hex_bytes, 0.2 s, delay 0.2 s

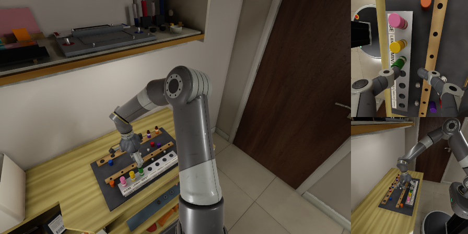R -207 727 500, 11 98 -14, -60 18 78, 35, tips 0 -31 174, 30 125 157, 0 27 178, -30 123 159. Base. Camera 842, 0 64 77, 100 0 0

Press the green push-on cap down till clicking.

8037F177C800800800C82800800800800800800800800800800800800800800800
